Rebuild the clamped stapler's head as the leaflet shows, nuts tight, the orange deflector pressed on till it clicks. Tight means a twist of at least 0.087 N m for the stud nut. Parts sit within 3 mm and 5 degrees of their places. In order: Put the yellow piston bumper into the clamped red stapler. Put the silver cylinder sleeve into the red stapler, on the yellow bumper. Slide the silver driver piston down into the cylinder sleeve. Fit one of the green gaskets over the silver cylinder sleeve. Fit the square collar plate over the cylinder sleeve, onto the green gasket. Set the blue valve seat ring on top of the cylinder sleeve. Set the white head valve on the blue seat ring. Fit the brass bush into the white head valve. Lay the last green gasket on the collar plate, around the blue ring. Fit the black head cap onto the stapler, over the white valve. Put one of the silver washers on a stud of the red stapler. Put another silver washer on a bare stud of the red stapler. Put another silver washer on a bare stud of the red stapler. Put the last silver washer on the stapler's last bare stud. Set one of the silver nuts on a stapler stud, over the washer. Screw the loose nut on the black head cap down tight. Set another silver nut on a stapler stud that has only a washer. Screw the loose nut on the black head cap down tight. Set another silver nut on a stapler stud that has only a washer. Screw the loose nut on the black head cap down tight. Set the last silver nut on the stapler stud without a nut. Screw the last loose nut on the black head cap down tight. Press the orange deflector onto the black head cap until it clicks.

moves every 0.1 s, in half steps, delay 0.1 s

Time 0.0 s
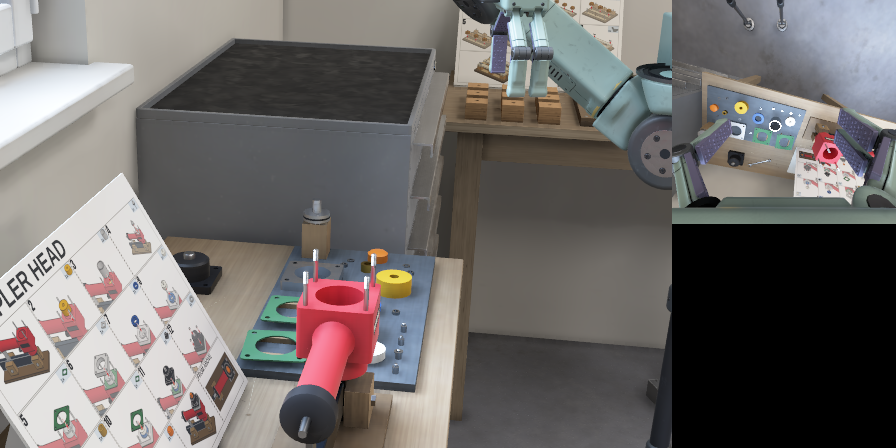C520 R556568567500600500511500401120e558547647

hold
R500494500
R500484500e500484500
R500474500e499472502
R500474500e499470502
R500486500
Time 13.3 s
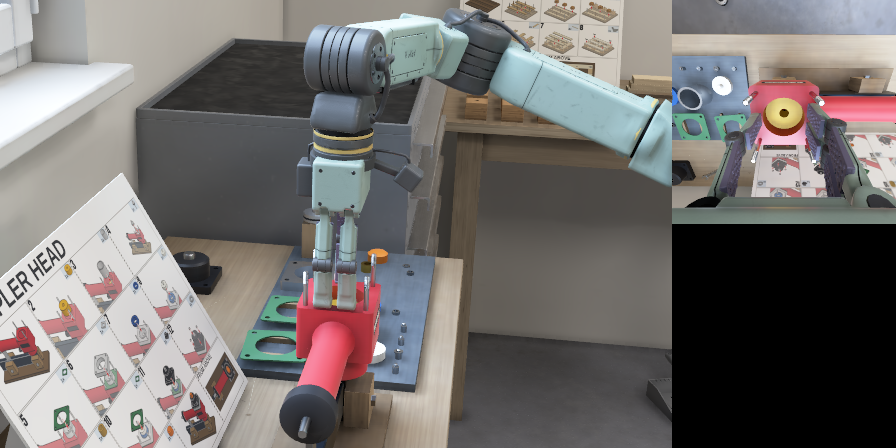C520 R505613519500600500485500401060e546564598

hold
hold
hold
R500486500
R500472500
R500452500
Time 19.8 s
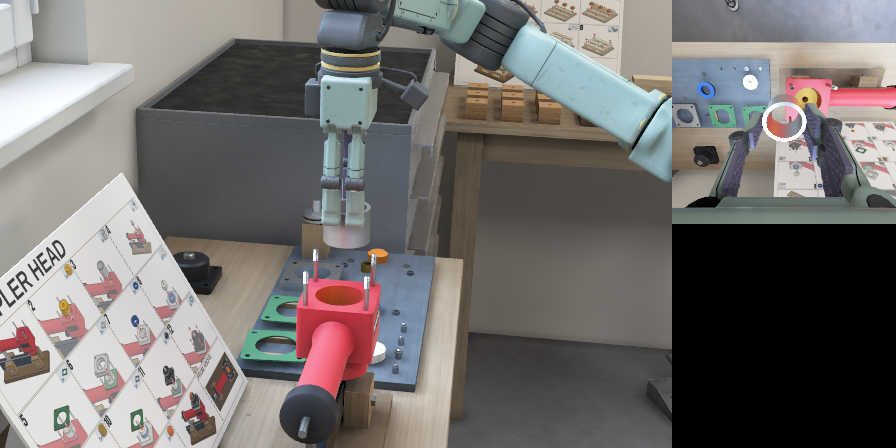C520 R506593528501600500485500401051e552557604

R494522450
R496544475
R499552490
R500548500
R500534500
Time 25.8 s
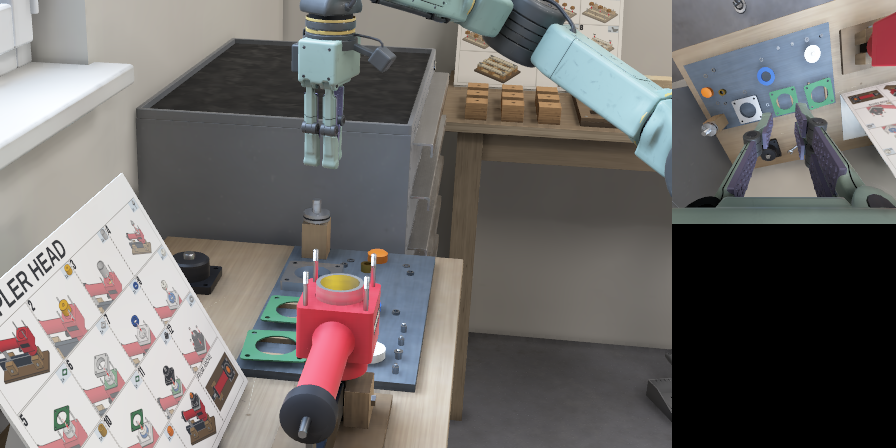C520 R501594586500600500459500409028e572561634

R492528618500518500500
R491532620501518498500
R491538615501516498500
R491542615502514501500
R491552615502512501500
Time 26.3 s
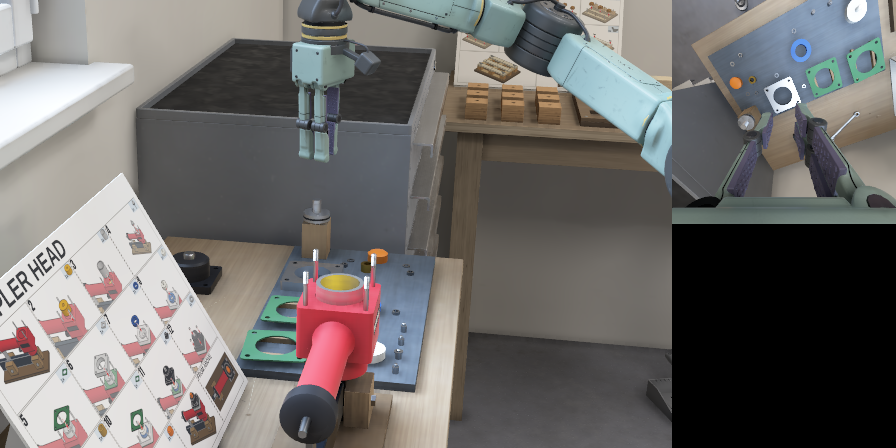C520 R499602617501600499444500417028e581567643

R493556604502510501500
R495564589502508501500
R494564566
R497552537
R496534514
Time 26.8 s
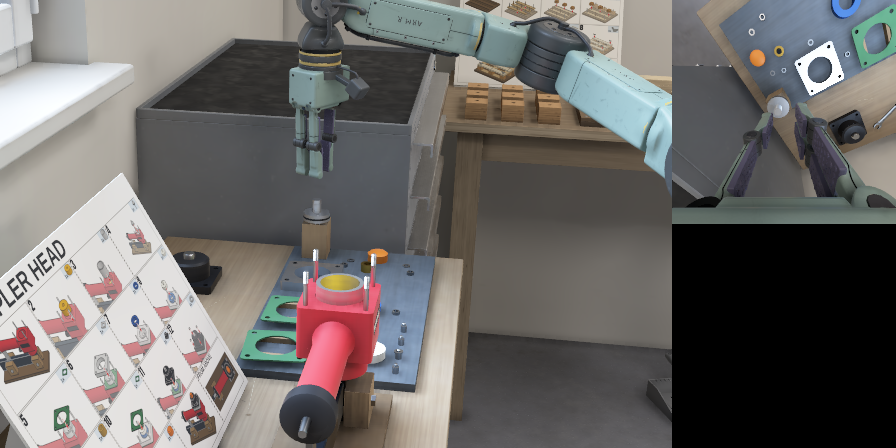C520 R497618642500600500438500422028e585576648

R499516502
R500506500
hold
hold
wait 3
R500514500
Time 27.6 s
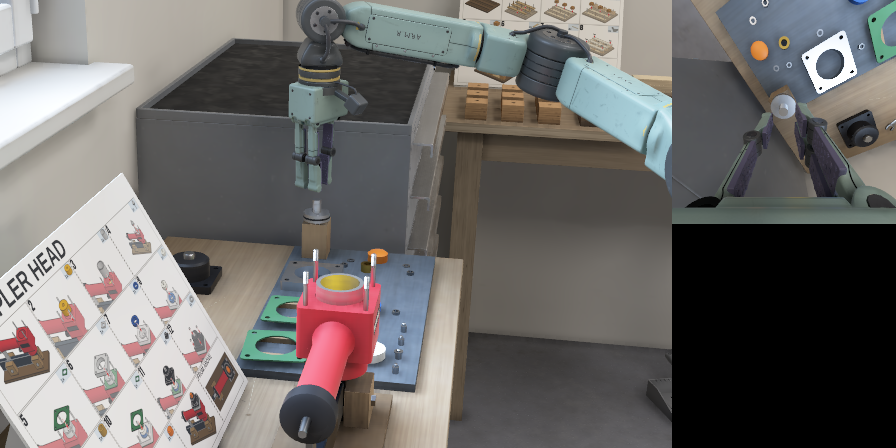C520 R497622644500600500438500422028e586578649

R502528501
R502538501
R502534501
R502522501
R500508500500502500500
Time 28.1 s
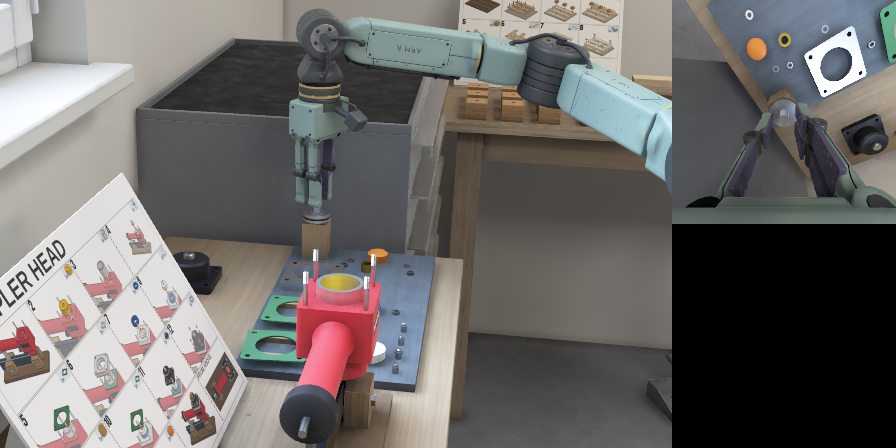C520 R497629644500600500438500422028e587581650

R500500500
R500500500500500500479
hold
hold
hold
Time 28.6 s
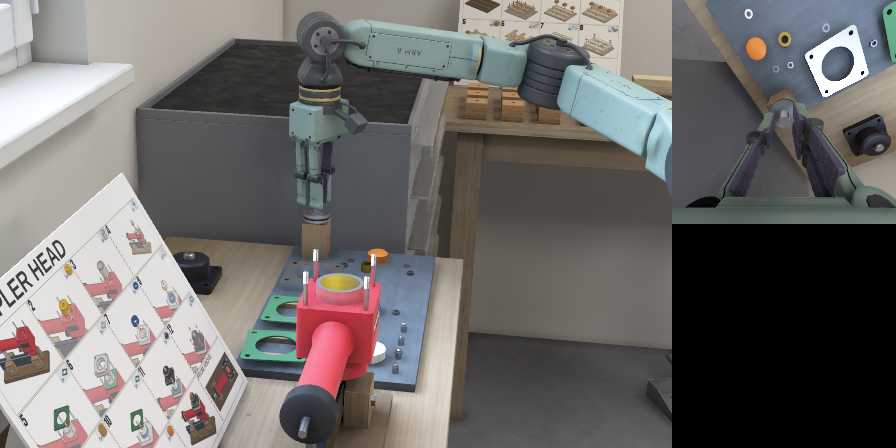C520 R497630644500600500438500422019e587582650

hold
hold
hold
hold
hold
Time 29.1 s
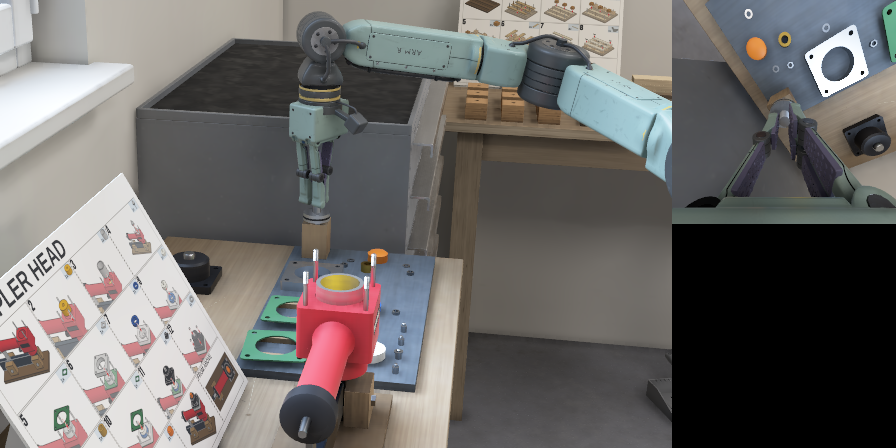C520 R497630644500600500438500422012e587582650

hold
R500486500
R500470500
R500450500
R500438500
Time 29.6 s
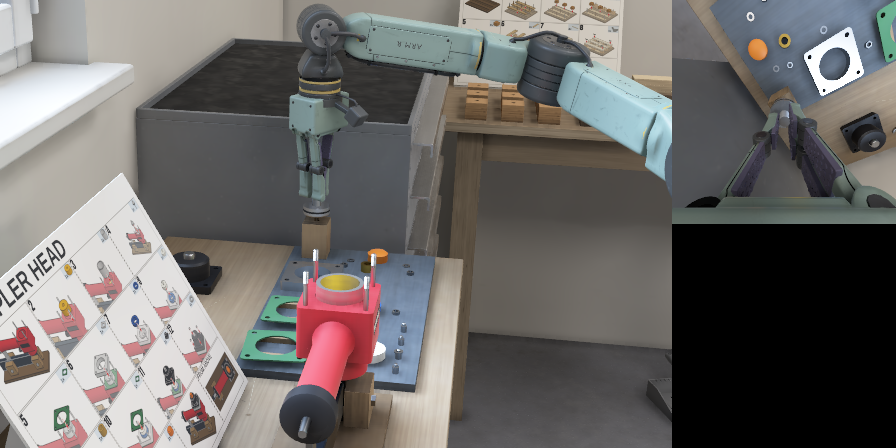C520 R497626644500600500438500422012e587580650

R500430500
R500430496
R501422478
R502412453500498500500
R504408426500494500500
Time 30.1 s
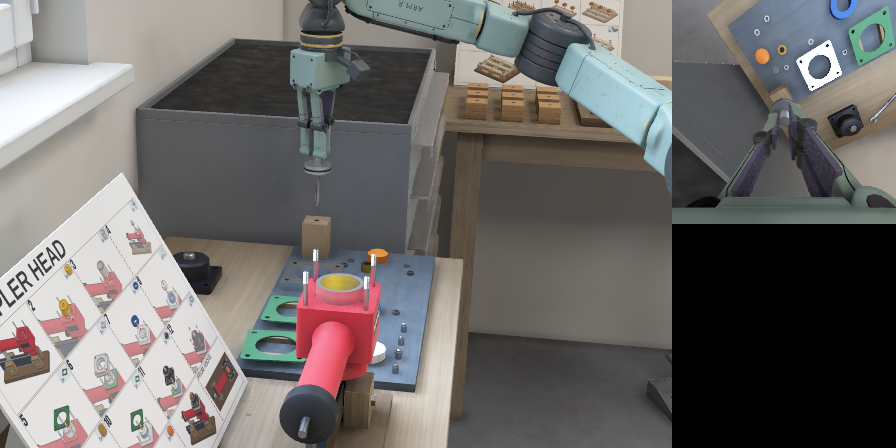C520 R498607641500600500438500422012e585571647

R507410405500492500500
R508418391499490497500
R509430389499488497500
R507434384498484499500
R508438382500484500500
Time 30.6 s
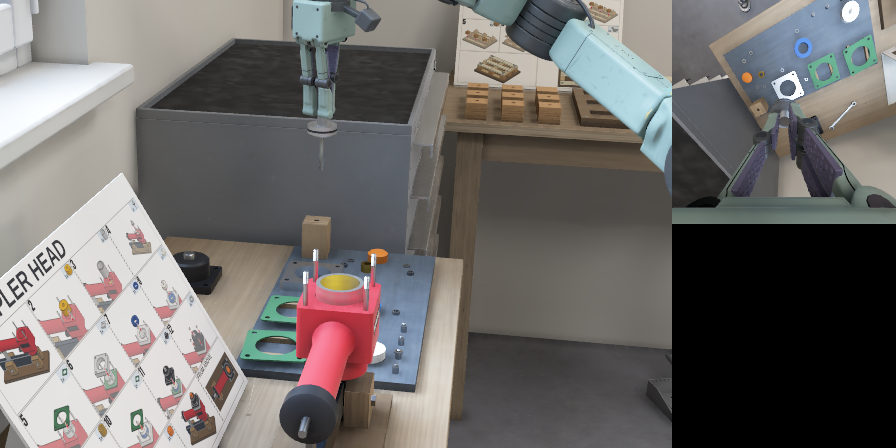C520 R499586616500600500445500417012e580559639

R507444379500484500500
R507450379500482500500
R507454377498482499500
R508458375498482499500
R509464373498482499500e467472437
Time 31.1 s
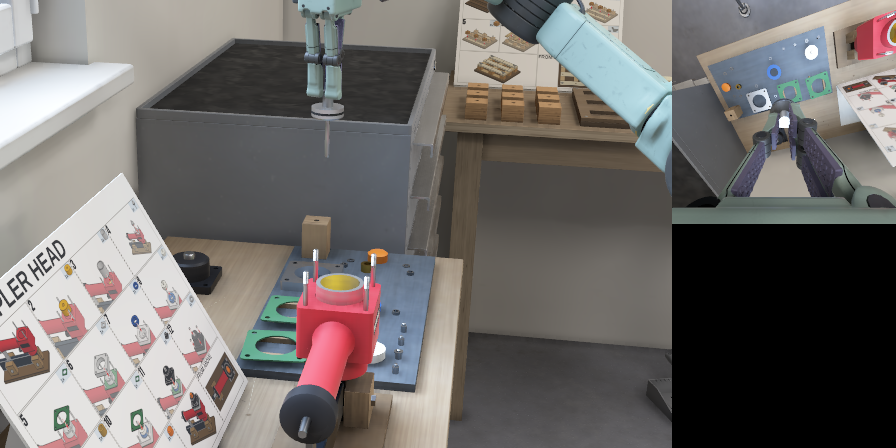C520 R501572584500600500459501409012e571551627

R509470373499480502500
R509476369499482502500
R508486371500482500500
R509500369498484499500
R509512369500484500500
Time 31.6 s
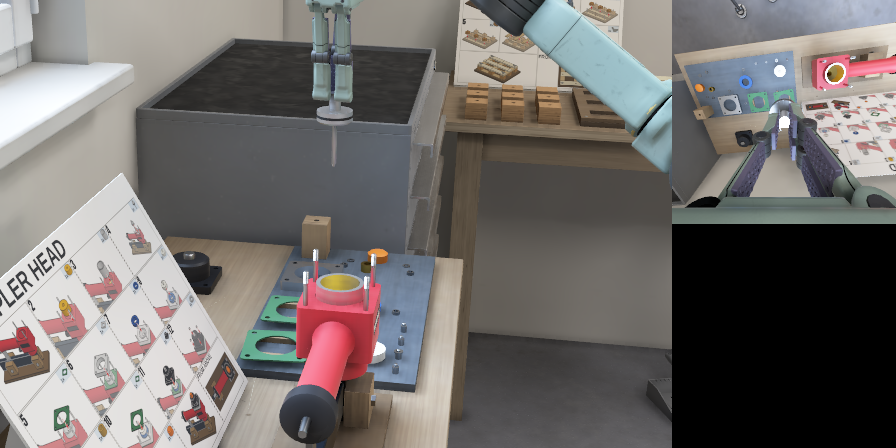C520 R503566550500600501474501403012e561545609

R508534375499488502500
R507558384499490502500
R507586412497492501500
R505600440498494499500e477536491
R501596470498496499500
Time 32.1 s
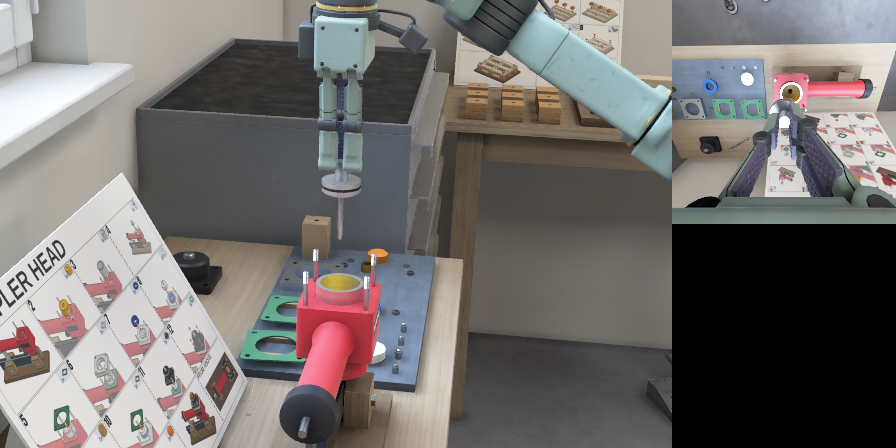C520 R505580522500600501484501401012e552549592

R500582488
R500558500
R501538503
R501520503
hold
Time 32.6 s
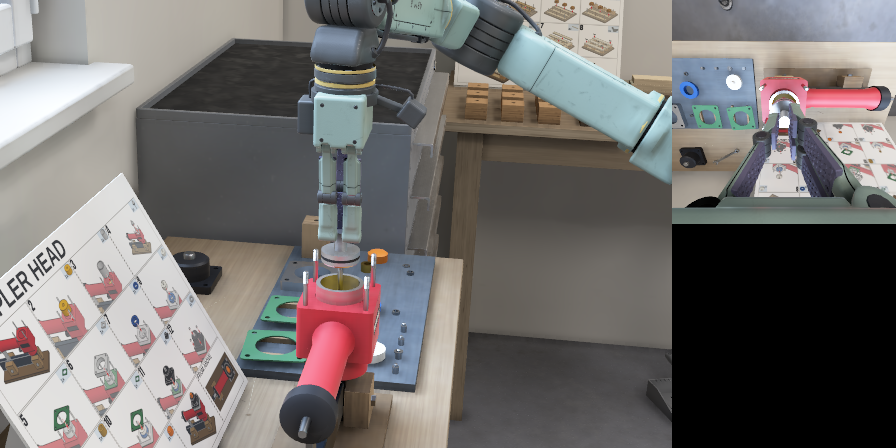C520 R505597519500600500485500401012e549556595

hold
R500498500
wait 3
R500500500
R501502498
R501506498
R500510500
R500510500
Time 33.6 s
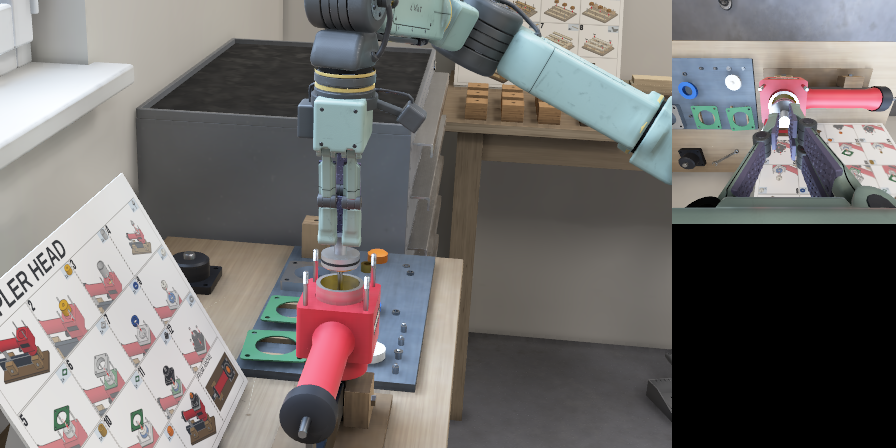C520 R505597519500600500485500401012e548557595

R502510501
R502510501
R499512502
R500512500
R500510500
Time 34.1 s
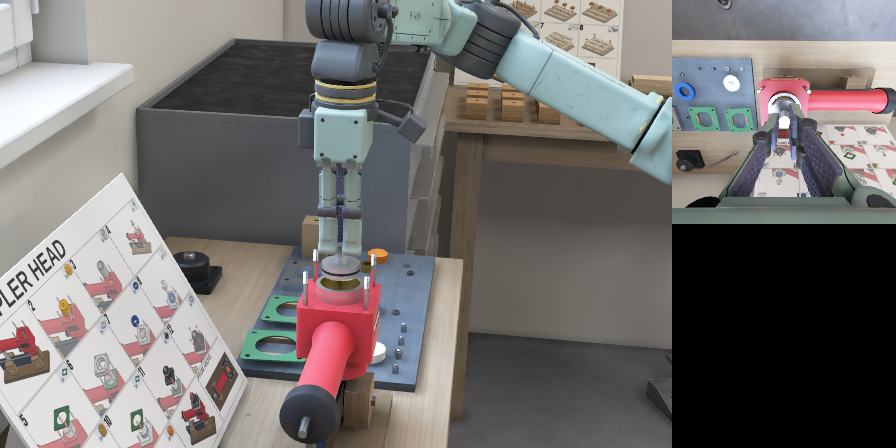C520 R505600519500600500485500401012e548558596

R500510500
R500510500
R500512500
R500510500
R500510500
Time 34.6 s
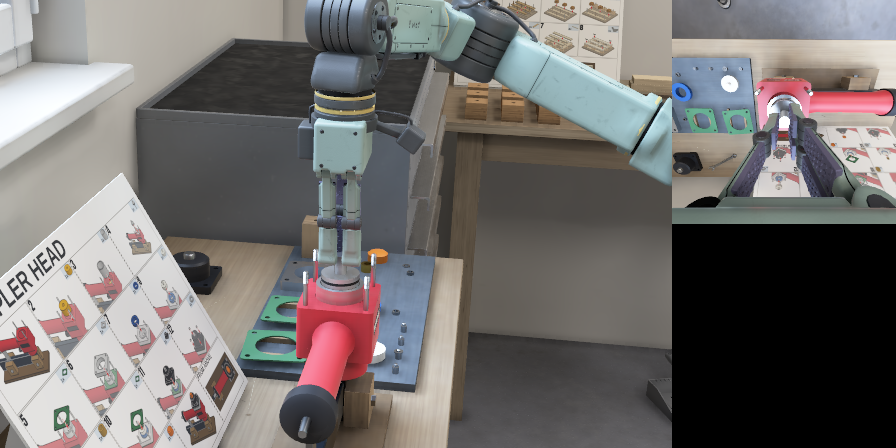C520 R505603519500600500485500401012e548559596

R500510500
R500510500
R500510500
R500512500
R500512500
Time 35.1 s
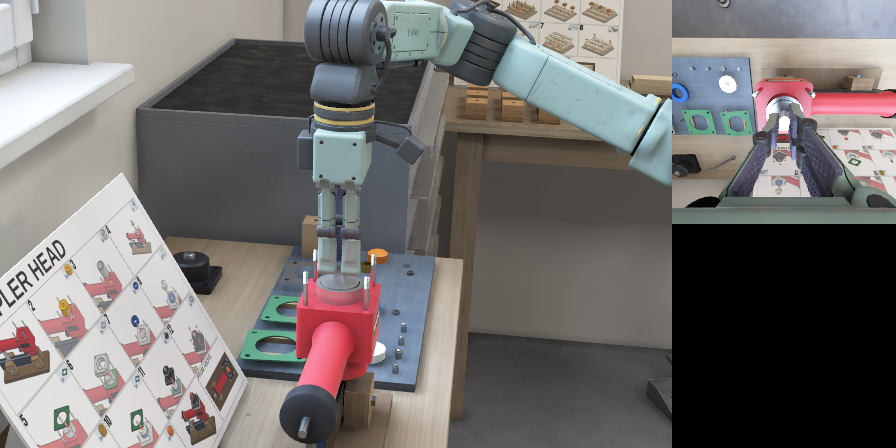C520 R505606519500600500485500401012e547561597

R500510500
R500508500
R500508500
hold
R500500500
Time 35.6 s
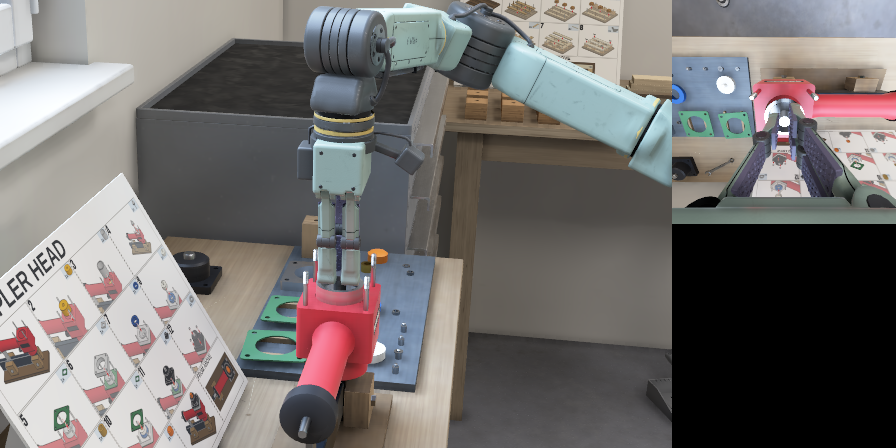C520 R505609519500600500485500401012e547562597

hold
hold
R500500500500500500510
hold
hold
hold
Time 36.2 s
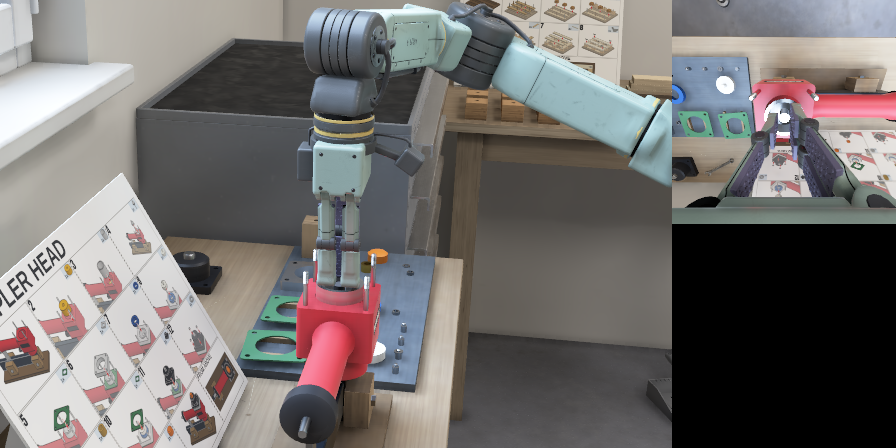C520 R505609519500600500485500401018e547562597

hold
hold
R500488500
R500472500
R499450502
R498440511
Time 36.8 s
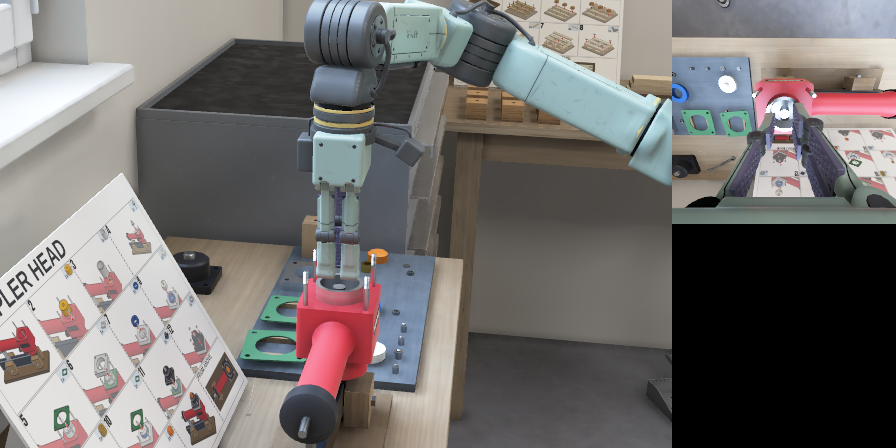C520 R505605519500600500485500401022e547561597

R492448534
R487468559500500500540
R479498587500500500540
R476526606500500500540
R473548614500500500540
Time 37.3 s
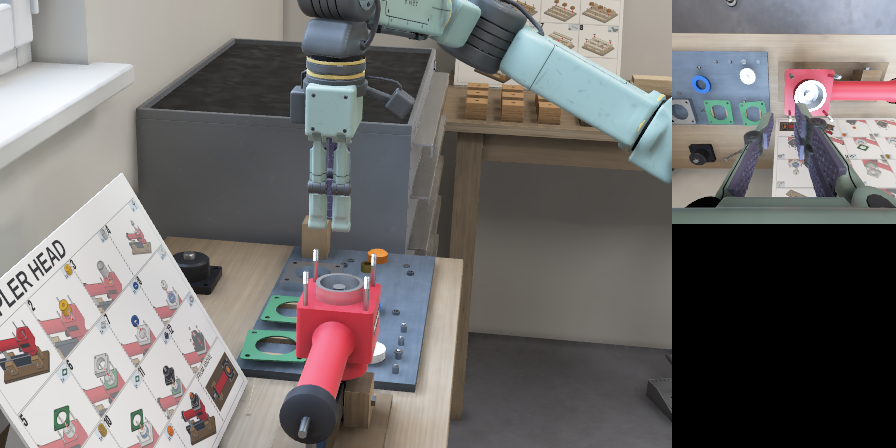C520 R502597533500600500485500401031e551558603

R475558611500500500540
R476566606500500500540
R478572603502500501540e528534563
R478580603503500499535
R478582594
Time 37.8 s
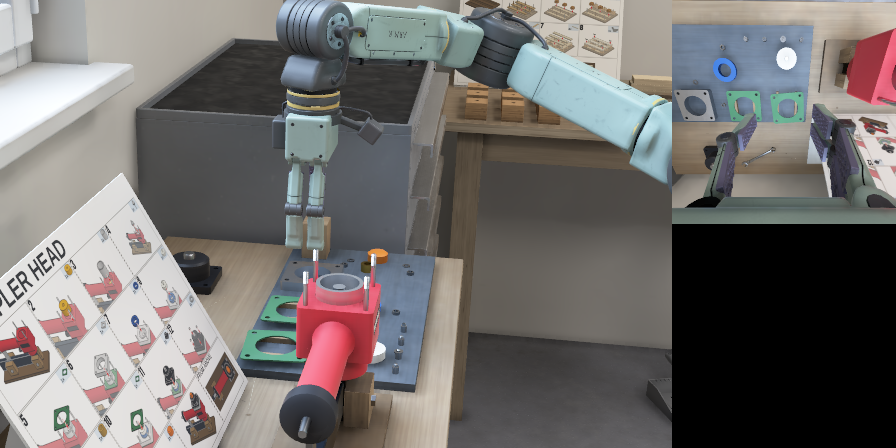C520 R495614562500600500485500401074e558567623

R478590589500500500500
R481592581
R487590566
R491582548
R493562528
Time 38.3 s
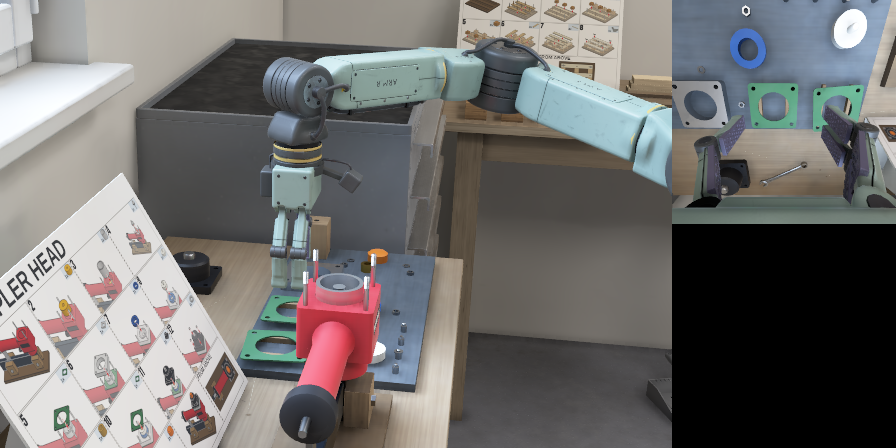C520 R491637582500600500485500401096e564579634

R496536511
R500518504
hold
R500500500
hold
hold
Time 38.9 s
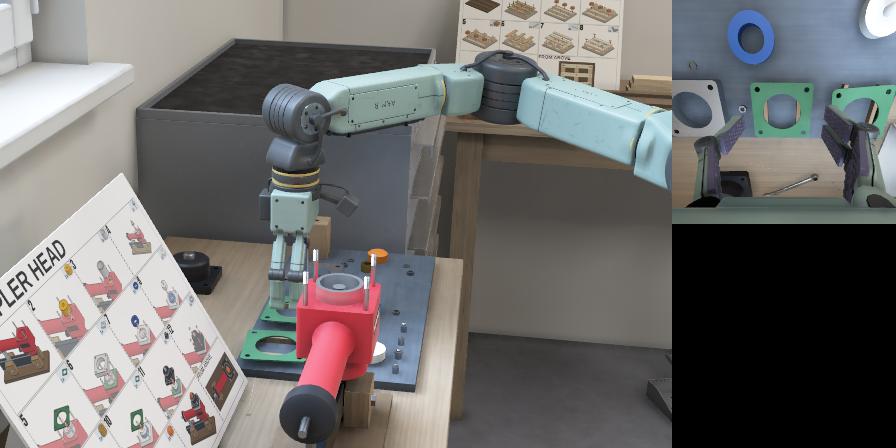C520 R490644585500600500485500401096e565584636

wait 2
R502512501
R502526504
R502534504
R501530503
R502518501
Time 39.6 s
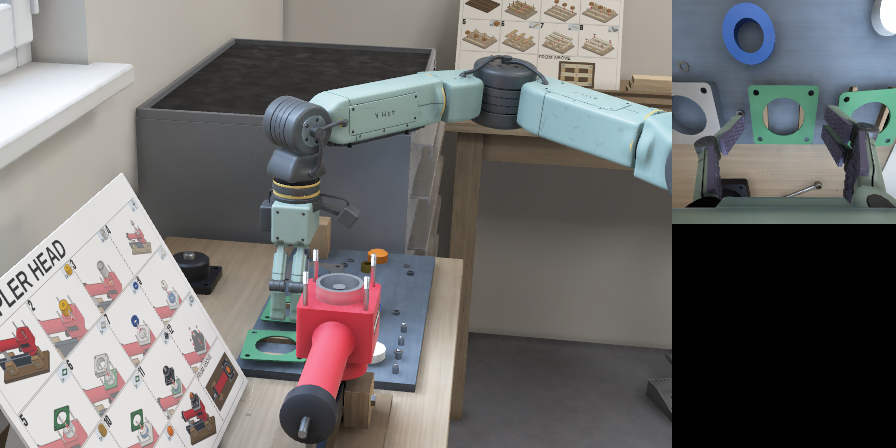C520 R491649585500600500485500401096e565586636

hold
hold
R500500500500500500479
hold
hold
hold
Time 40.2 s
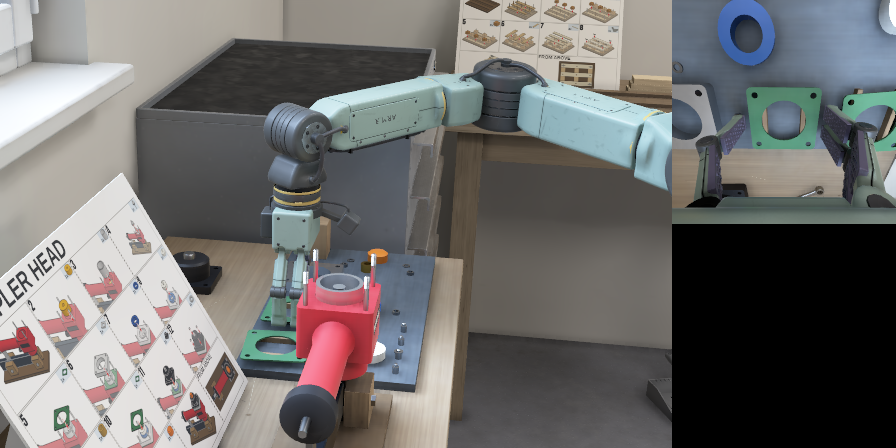C520 R491651586500600500485500401092e566587636

hold
hold
hold
hold
hold
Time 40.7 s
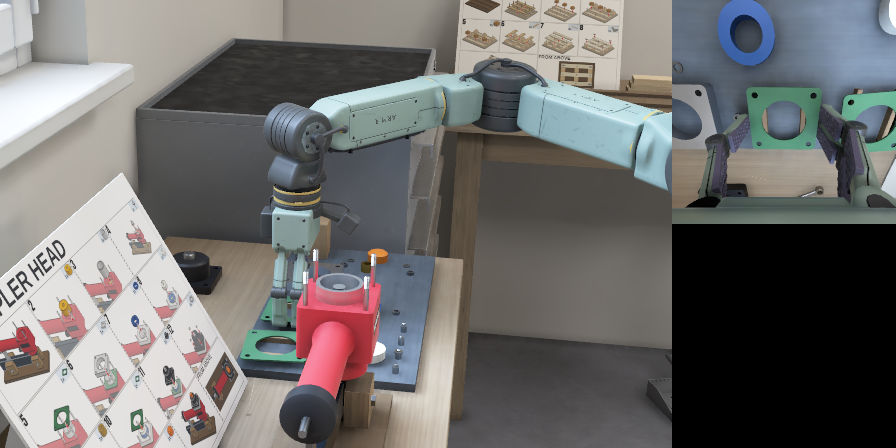C520 R491651585500600500485500401083e566587636

hold
R500486500
R499468497
R502438489
R505414475
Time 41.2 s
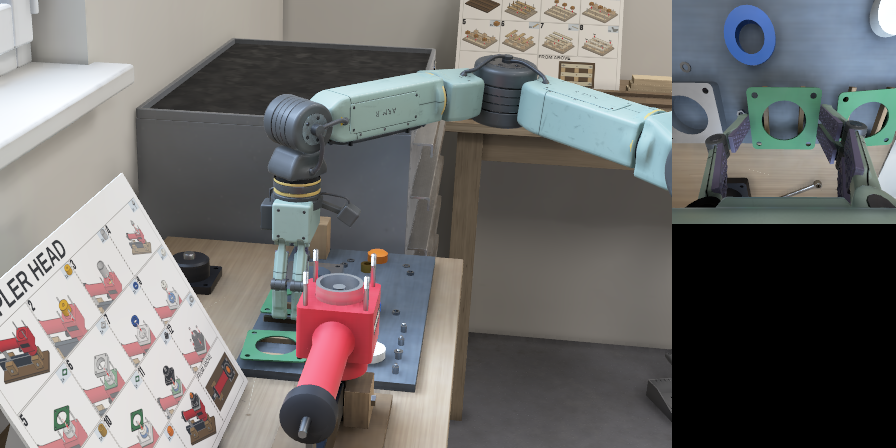C520 R491646585500600500485500401083e566586636

R510396455
R514392436
R517396419
R521404408
R522412397
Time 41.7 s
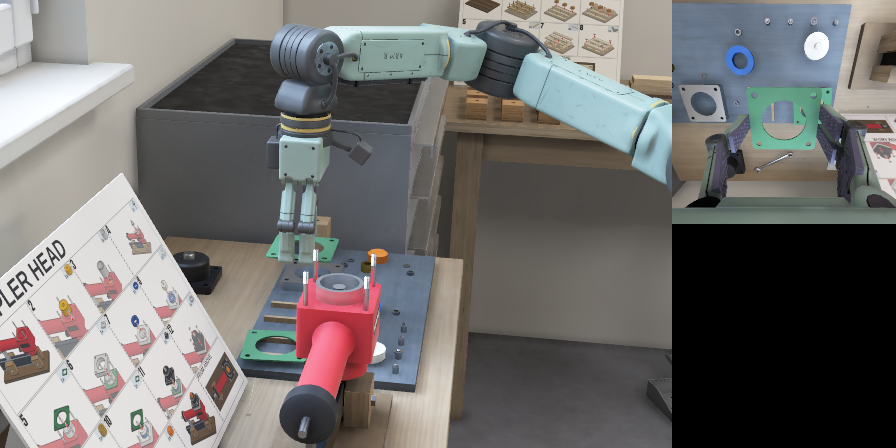C520 R494620570500600500485500401083e563573630

R523422396
R524430387
R526436383
R527448377
R526464379
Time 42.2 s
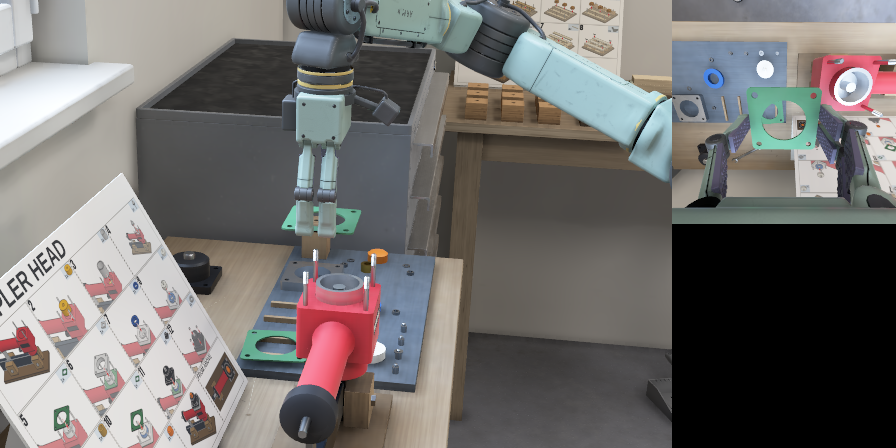C520 R500601541500600500485500401083e554561613

R524492391
R518516413
R512530447
R505530480
R501520494
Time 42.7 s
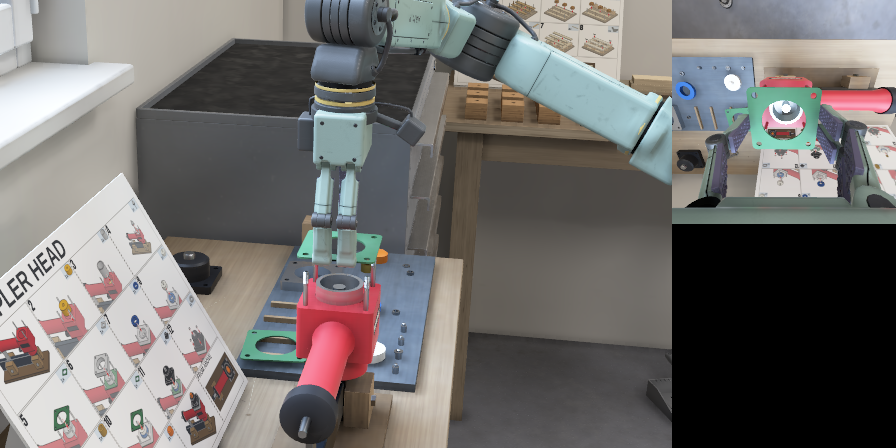C520 R505602519500600501485501401083e548559596

hold
R500500500
hold
hold
hold
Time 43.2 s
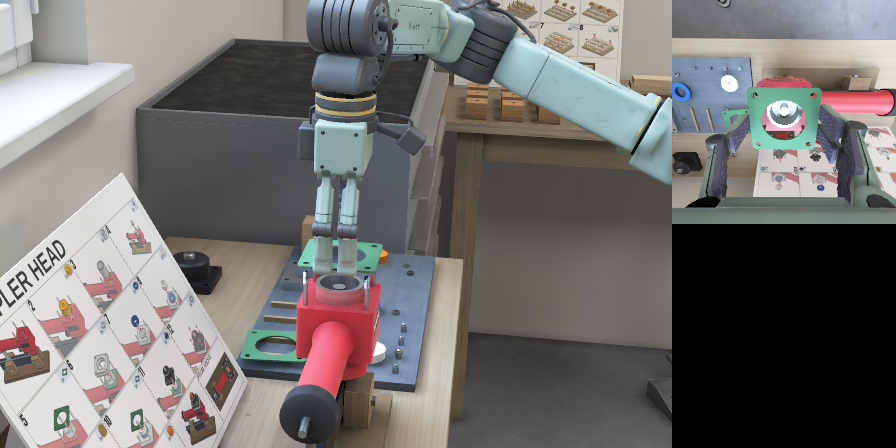C520 R505603519500600500485500401083e547560597

hold
R500502500
R499504502
R499506502
R500508500
R500510500
R500512500
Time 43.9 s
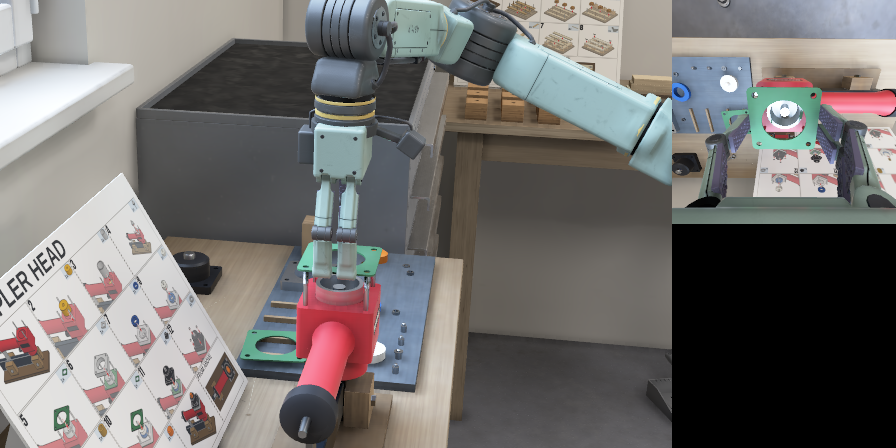C520 R505605519500600500485500401083e547560597

R500512500
R500510500
R500510500
R500510500
R500512500
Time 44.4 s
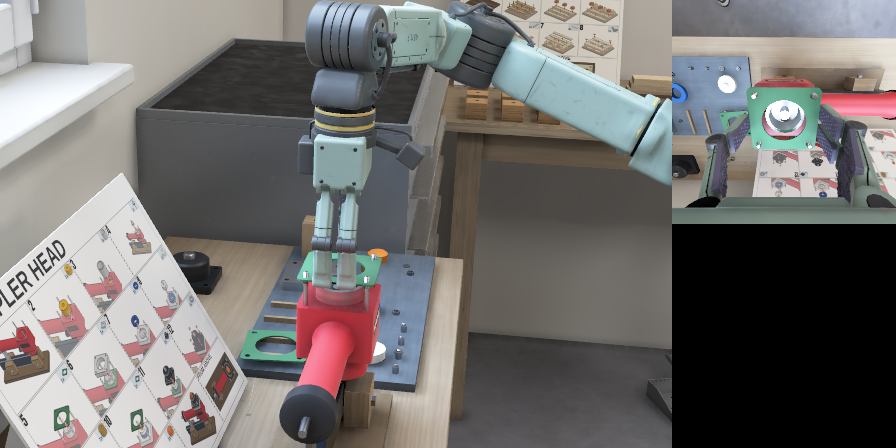C520 R505608519500600500485500401083e547562597

R500512500
R500512500
R500510500
R500510500
R500510500
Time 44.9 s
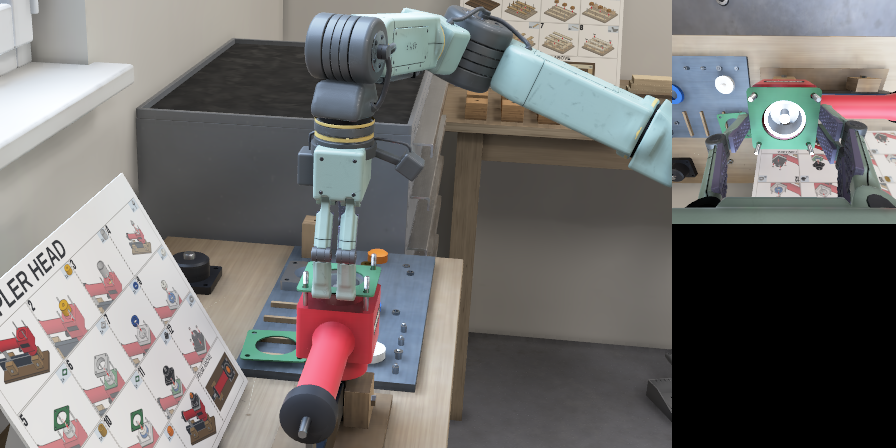C520 R505610519500600500485500401083e546563598

R500512500
R500500500
hold
hold
hold
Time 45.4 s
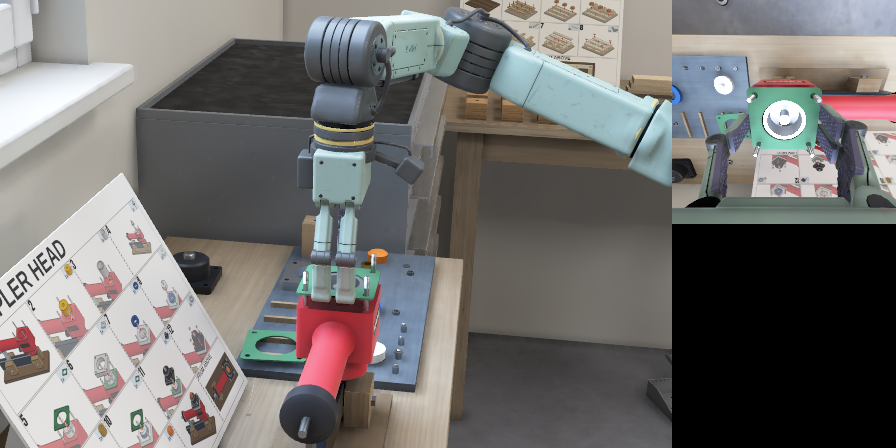C520 R505611519500600500485500401083e546564598

hold
hold
R501500503
R500502504
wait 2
R497502501
R498502499
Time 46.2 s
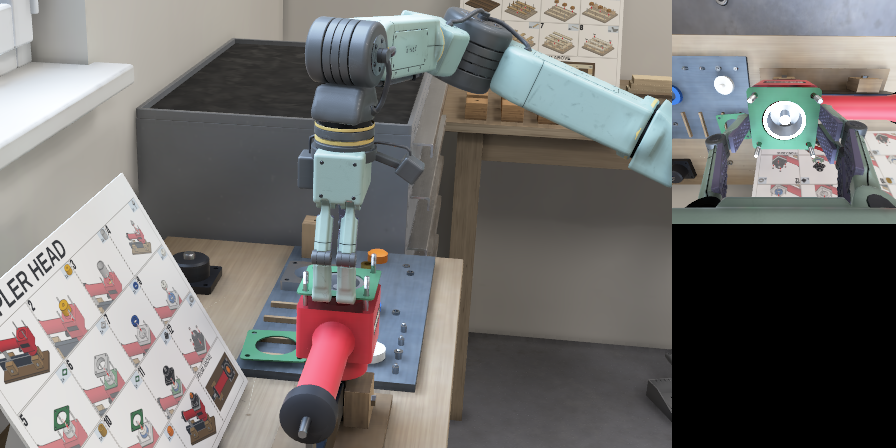C520 R505611519500600500485500401083e546564598

hold
R501500498
hold
R503500499
R503500502
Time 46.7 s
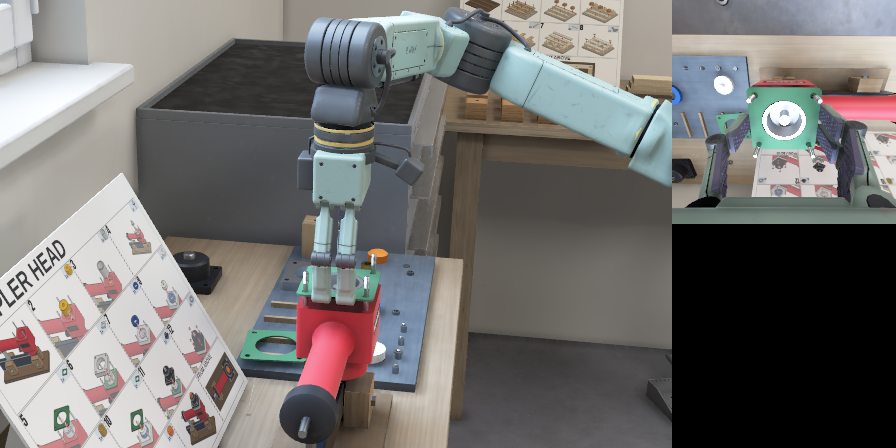C520 R505612519500600500485500401083e546564598

R501500503
hold
R498500503
R499500502
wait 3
R498502499
R498504499
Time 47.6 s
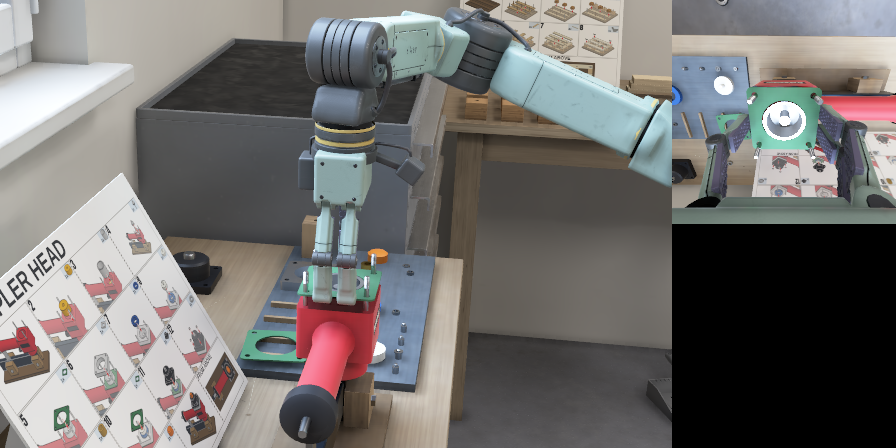C520 R505612519500600500485500401083e546564598

R500508500
R500510500
R500512500
R500512500
R500512500
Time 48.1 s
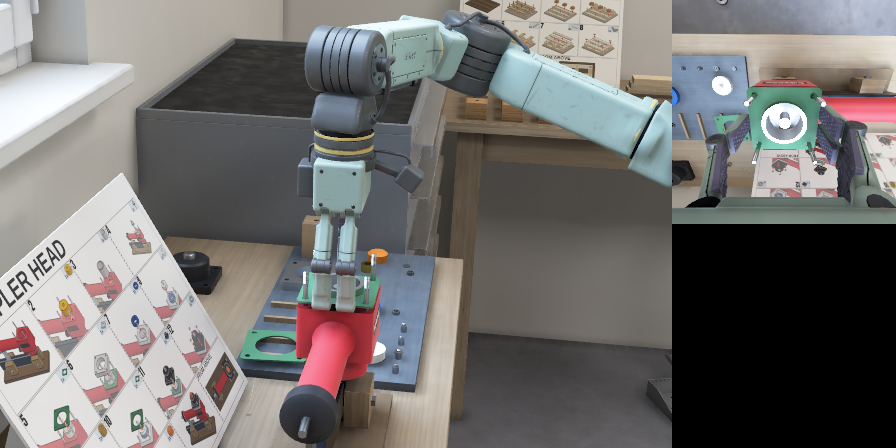C520 R505614519500600500485500401083e546565599

R500508500
R500500500
hold
hold
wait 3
R500500500500500500510
